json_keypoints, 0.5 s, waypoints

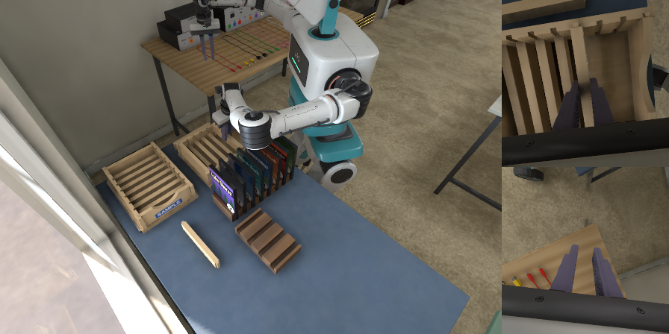R 435 -439 985, 0 0 -100, 100 -2 0, 25. L 411 -23 847, 10 -18 -98, -86 -52 0, 17. Base. Camera 460 867 1693, -11 -63 -77, -98 18 -1
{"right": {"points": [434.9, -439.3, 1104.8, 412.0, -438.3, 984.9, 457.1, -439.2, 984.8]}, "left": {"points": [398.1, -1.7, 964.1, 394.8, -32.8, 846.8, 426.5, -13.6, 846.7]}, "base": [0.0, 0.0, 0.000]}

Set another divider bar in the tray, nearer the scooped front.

{"right": {"points": [435.6, -439.5, 1104.5, 412.6, -438.4, 984.5, 457.7, -439.4, 984.4]}, "left": {"points": [398.7, -2.7, 918.9, 402.3, -28.9, 801.5, 419.5, -18.5, 801.4]}}
